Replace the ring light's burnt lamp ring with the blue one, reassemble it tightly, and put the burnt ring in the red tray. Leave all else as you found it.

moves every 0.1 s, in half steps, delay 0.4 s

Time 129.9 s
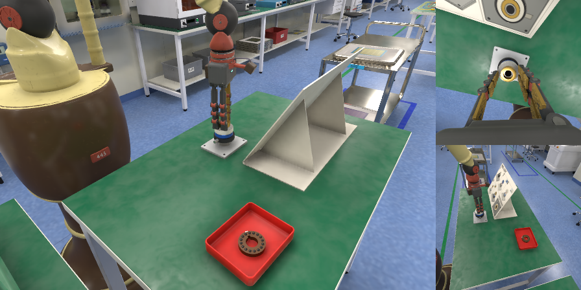C533 R504599435501600500462501407041e443444440

R498496498500610500500
R498496498500612500500
R496496499500610500500
R496496499500610500500
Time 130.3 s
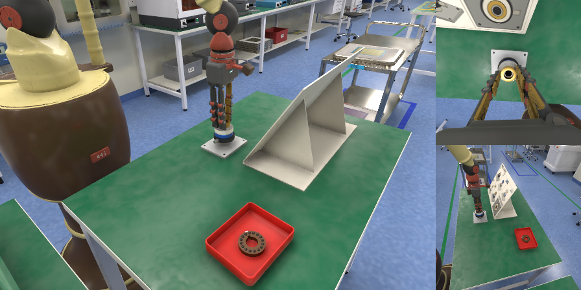C533 R504599435501600500429501430038e443444440

R496496499500612500500
R496496499500612500500
R496496499500612500500
R496496499500612500500
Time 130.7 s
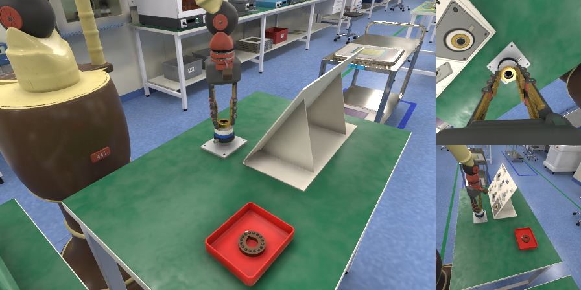C533 R504599435501600500400501504038e443444440

R496496501500610500500
R496496501500610500500
R496496501500612500500
R496496501500612500500
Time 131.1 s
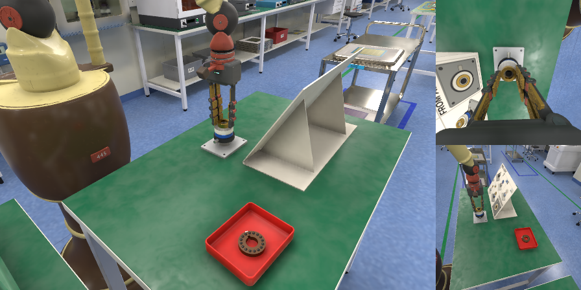C533 R504599435501600500435501576038e443444440

R496496501500612500500
R496496501500612500500
R496496501500610500500
R496496501500610500500
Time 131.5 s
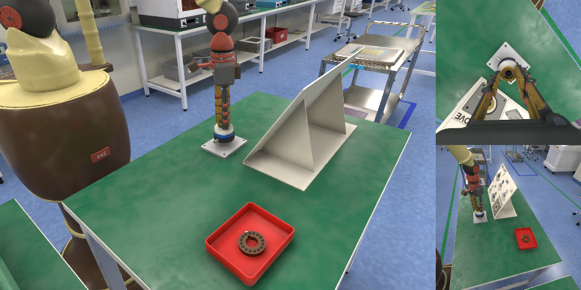C533 R504599435501600500511500599038e443444440

R496496501500612500500
R497496503500612500500
R497496503500612500500
R498496502500612500500
